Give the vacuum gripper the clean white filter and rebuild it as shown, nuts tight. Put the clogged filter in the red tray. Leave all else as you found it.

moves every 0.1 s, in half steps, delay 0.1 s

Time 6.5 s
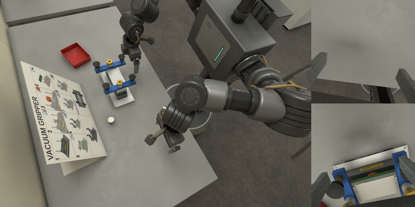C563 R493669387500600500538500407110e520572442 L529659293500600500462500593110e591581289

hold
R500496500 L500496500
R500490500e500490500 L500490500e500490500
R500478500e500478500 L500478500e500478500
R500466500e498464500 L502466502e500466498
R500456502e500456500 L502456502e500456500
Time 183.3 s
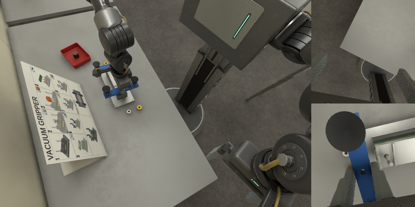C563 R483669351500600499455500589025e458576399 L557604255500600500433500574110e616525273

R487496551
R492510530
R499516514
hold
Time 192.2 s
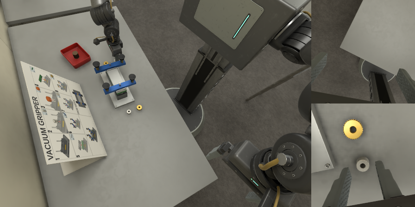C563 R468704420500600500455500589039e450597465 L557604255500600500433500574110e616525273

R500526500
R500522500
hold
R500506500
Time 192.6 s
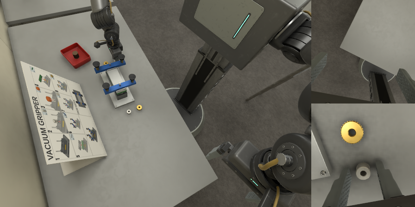C563 R468709420500600500455500589039e450600464 L557604255500600500433500574110e616525273

R500500500
hold
hold
R500500500500500500474
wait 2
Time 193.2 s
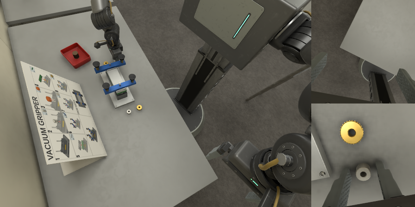C563 R468709420500600500455500589038e450600464 L557604255500600500433500574110e616525273

hold
hold
hold
R500488500
R500466500500500500490
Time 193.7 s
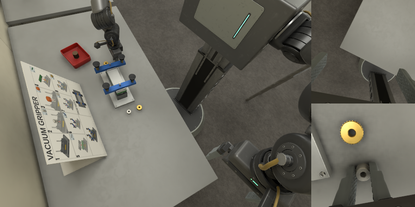C563 R468709419500600500455500589021e450600464 L557604255500600500433500574110e616525273

R500436498
R502408494
R499392484
R499384476e494430492
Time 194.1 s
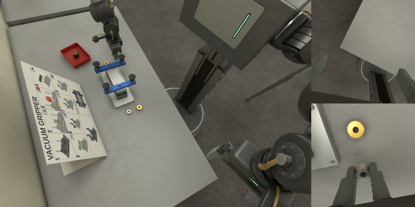C563 R468696419500600499455501589021e450594467 L557604255500600500433500574110e616525273

R498390462e489432473
R497396444e489430452
R494418424e488444431
R493442408
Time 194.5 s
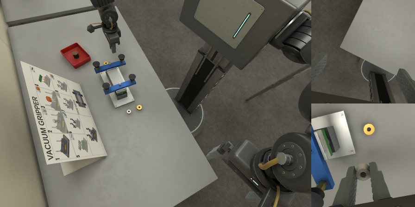C563 R467675411500600499455501589021e448581464 L557604255500600500433500574110e616525273

R493470406
R494490418
R495502438
R498508460
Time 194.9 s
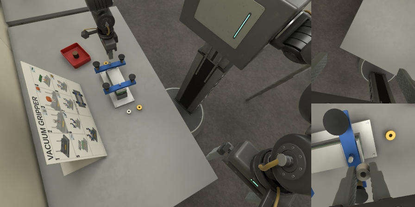C563 R466670393500600500455500589021e447576445 L557604255500600500433500574110e616525273

R499506478
R499504490
hold
hold
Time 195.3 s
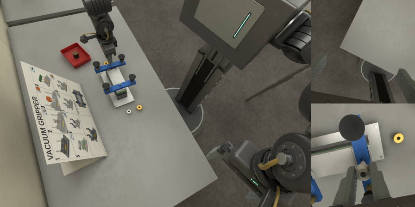C563 R466671390500600500455500589021e447576441 L557604255500600500433500574110e616525273

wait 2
R500504502
R500508502
R500510502
R500510500
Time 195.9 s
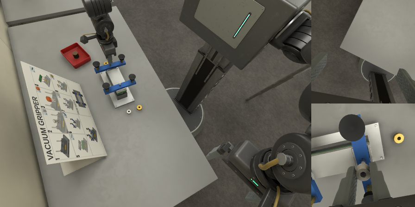C563 R466672390500600500455500589021e447577442 L557604255500600500433500574110e616525273

R502510500
R502512500
R500512500
R500512500
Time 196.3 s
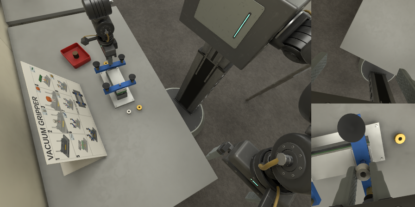C563 R466674390500600500455500589021e446578441 L557604255500600500433500574110e616525273

R500510500
R500510500
R500510500
R500512500
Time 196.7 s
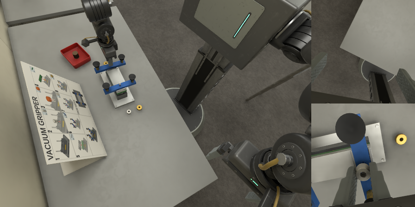C563 R466676390500600500455500589021e446580441 L557604255500600500433500574110e616525273

R500512500
R500512502
R500510502
R500510500
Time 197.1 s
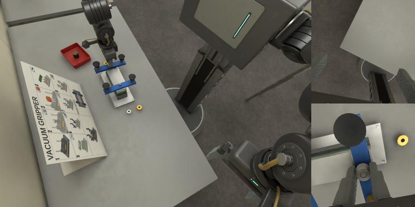C563 R466678390500600500455500589021e446581440 L557604255500600500433500574110e616525273

R500510500
R500510500
hold
hold
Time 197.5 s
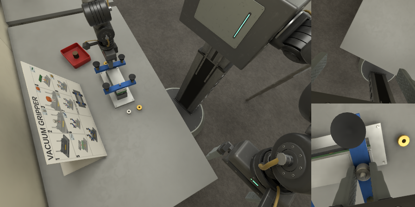C563 R466680390500600500455500589021e446583440 L557604255500600500433500574110e616525273

R500502500500500500517
hold
hold
hold
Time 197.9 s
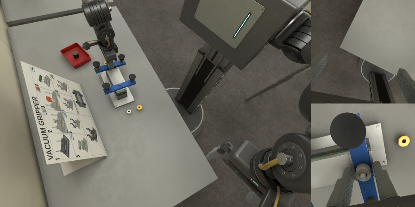C563 R466680390500600500455500589038e446583440 L557604255500600500433500574110e616525273

R502496500
R502478502
R502458498
R507440484
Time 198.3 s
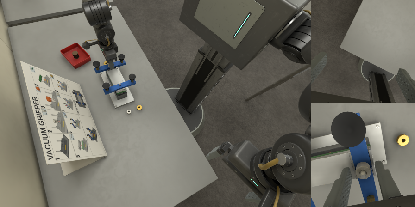C563 R466678390500600500455500589038e446582440 L557604255500600500433500574110e616525273

R518436463e504450466
R531442436
R544454416
R551470399e526464384
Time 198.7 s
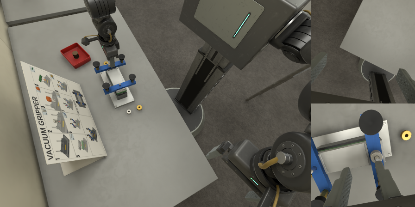C563 R471666380500600499455500589038e448573430 L557604255500600500433500574110e616525273

R553486397e534468380
R551502399e538486384
R551516401
R549532403
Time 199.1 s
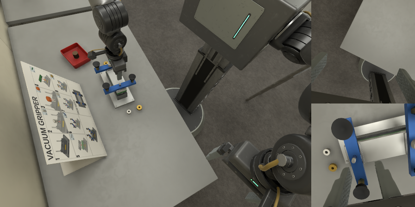C563 R480665362500600500455500589038e453569413 L557604255500600500433500574110e616525273

R545548409
R542568418
R534582430
R527596446
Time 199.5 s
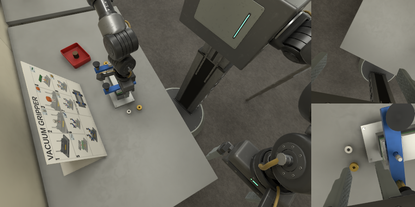C563 R488675345500600500455500589038e461576395 L557604255500600500433500574110e616525273

R520600461
R513596477
R505584488
R500564496
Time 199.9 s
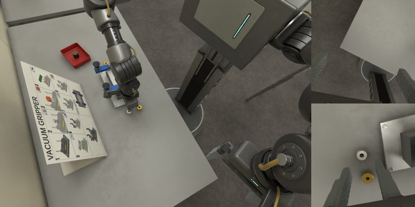C563 R492693338500600500455500589038e468590385 L557604255500600500433500574110e616525273

R500542498
R500522500
hold
hold
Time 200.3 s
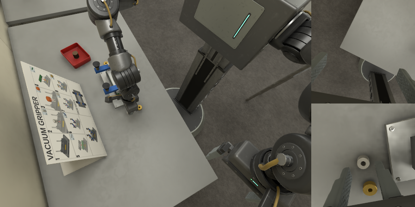C563 R492700337500600500455500589038e470597384 L557604255500600500433500574110e616525273

R500500502
hold
R498508500
R498520500
R500530500
R500532502
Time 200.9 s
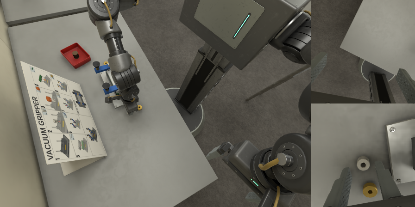C563 R492703338500600500455500589038e471600384 L557604255500600500433500574110e616525273

R500528500
R500526500
R500518500
hold
